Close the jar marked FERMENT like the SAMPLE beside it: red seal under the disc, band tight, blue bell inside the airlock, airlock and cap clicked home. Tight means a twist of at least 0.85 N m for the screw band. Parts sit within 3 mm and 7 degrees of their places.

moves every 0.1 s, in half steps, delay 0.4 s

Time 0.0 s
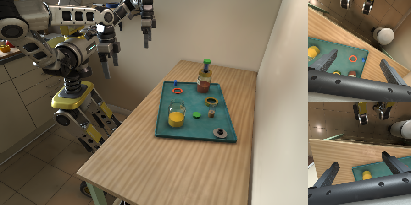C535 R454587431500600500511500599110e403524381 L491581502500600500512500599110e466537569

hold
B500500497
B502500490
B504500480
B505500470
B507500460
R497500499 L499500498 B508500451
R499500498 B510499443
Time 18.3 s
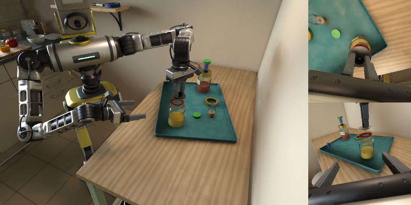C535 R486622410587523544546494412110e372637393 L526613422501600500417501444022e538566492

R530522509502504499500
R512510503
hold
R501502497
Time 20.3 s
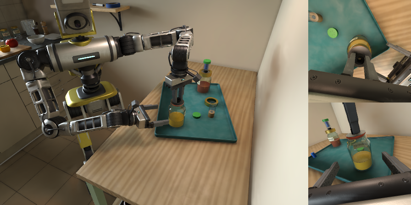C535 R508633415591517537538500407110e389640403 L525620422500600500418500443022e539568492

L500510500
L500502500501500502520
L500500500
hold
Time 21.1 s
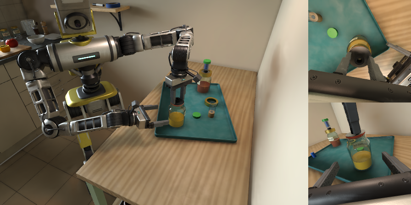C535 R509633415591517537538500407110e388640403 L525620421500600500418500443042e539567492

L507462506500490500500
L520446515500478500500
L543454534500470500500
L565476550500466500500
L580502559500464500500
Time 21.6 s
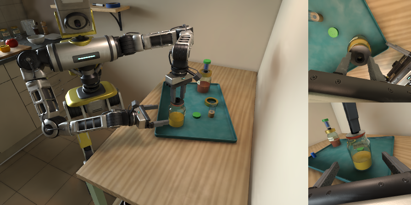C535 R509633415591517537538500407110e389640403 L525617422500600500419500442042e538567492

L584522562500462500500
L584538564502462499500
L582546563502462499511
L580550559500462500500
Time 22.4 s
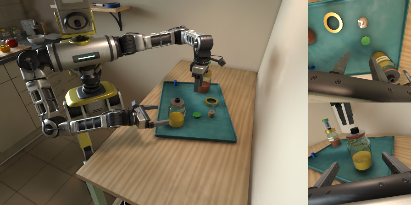C535 R509633415591517537538500407110e388640403 L553618443499600500457500410053e536573511

L561562545499466498500
L544552531499472498500
L525540517500480500500
L510522509
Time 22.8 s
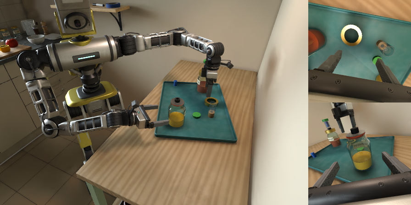C535 R509633415591517537538500407110e388640403 L569630455499600500485500401088e534577518

hold
L500500500
hold
L499502498
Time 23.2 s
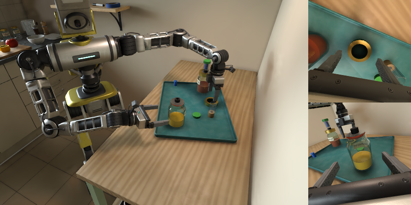C535 R509633415591517537538500407110e388640403 L577640461499600500503500400088e534578519

L499516498
L497530499
L500538500
L500538500
L500532500
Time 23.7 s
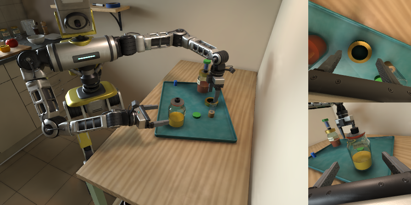C535 R509633415591517537538500407110e388640403 L578641461500600500503500400088e534578518

L499524498
L500514500
L500510500
hold
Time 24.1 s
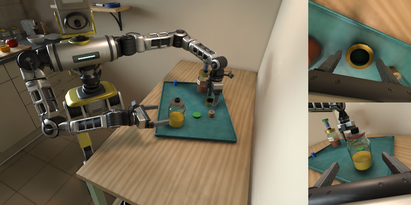C535 R509633415591517537538500407110e388640403 L577649462500600500503500400088e534578517

L500502500
hold
L500500500500500500460
L500500500500500500460
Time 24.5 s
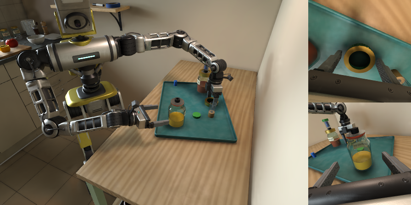C535 R509633415591517537538500407110e388640403 L577652461500600500503500400088e535579517

L500500500500500500460
L500500500500500500490
R508502503 L500498500500500500490
R521504508 L500494500500500500490
R537506515 L500486500
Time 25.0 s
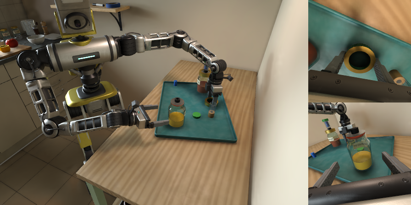C535 R509633415591517537538500407110e388640403 L577652461500600500503500400070e535579517

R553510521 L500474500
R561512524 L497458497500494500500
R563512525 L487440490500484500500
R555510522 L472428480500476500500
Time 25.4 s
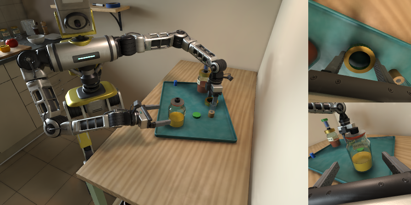C535 R511634416591517537538500407110e390639403 L577651461500600500503500400070e535579517

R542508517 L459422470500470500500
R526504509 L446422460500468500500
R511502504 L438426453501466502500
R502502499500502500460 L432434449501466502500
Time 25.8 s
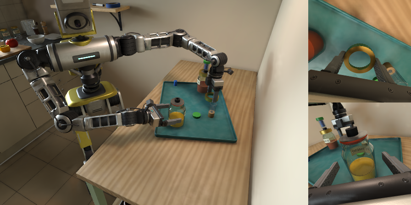C535 R524636422591517538538500408110e401636407 L576641460500600500511500401071e534578518

R500500500500500500460 L429442448501466502500
R498500501500500500460 L426448445500466500500
R500500500500500500460 L424454441500466500500e510480458
R500500500500500500490 L422462440500466500500e511476454
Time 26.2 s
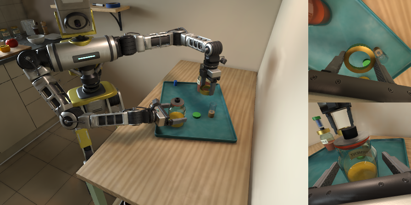C535 R529637423591517537538500407110e407634410 L564624451500600500534500406071e534577518

R500500500500500500490 L419470439501466502500e509472446
R500500500500500500490 L416482438499466503500
L419492439498466501500
L429504448500470500500
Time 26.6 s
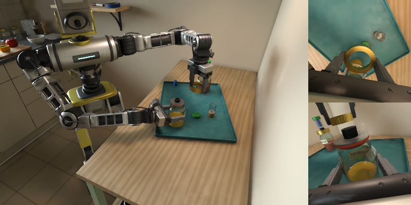C535 R529637423591517537538500407079e407634410 L548614439501600500556500417070e537574510

L445514458501478502500
L467518475499486503500
L487516490498492501500
L497510499
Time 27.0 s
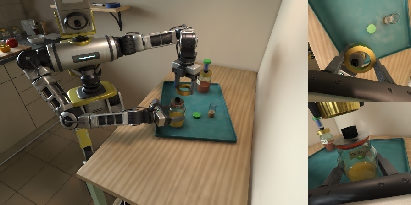C535 R529637423591517537537500407079e407634410 L531610426501600500574500433070e538568498

hold
hold
hold
L502510499
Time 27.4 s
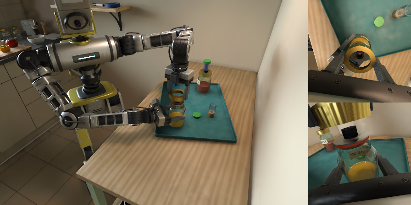C535 R529637423591517537537500407079e407634410 L525614422500600500580500441070e539568492

L502522499
L501528502
L501526502
L500522500
L500518500
